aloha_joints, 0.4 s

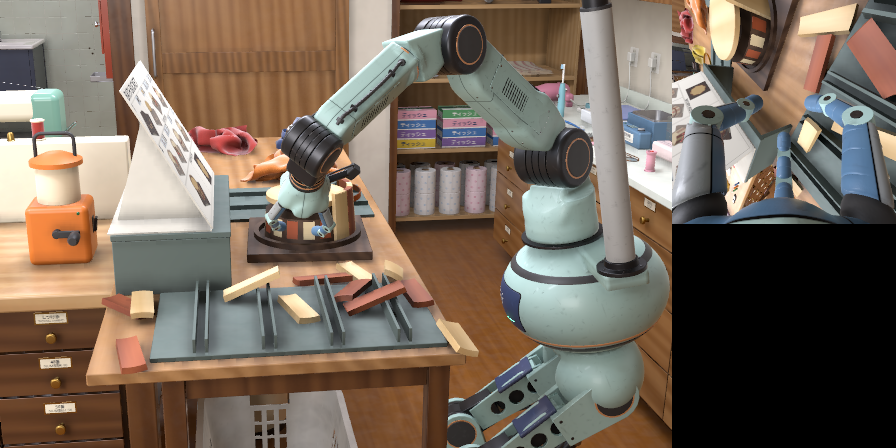R joints -39 36 74 -44 93 -35, 469 191 158, 8 -72 -69, 12 69 -71, 55, tips 0 -36 147, 31 17 147, -30 18 147. Torso joints 180. Base. Camera 464 1737 633, -4 -95 -30, -100 4 0
[-0.683, 0.632, 1.286, -0.768, 1.623, -0.604, 0.38, 0.000, -0.036, 0.147, 0.031, 0.017, 0.147, -0.030, 0.018, 0.147, 0.180, 0.000, 0.000, 0.000]

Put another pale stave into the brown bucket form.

[-0.749, 0.495, 1.621, -1.138, 1.316, -0.790, 0.40, 0.000, -0.036, 0.147, 0.031, 0.018, 0.147, -0.031, 0.018, 0.147, 0.180, 0.000, 0.000, 0.000]
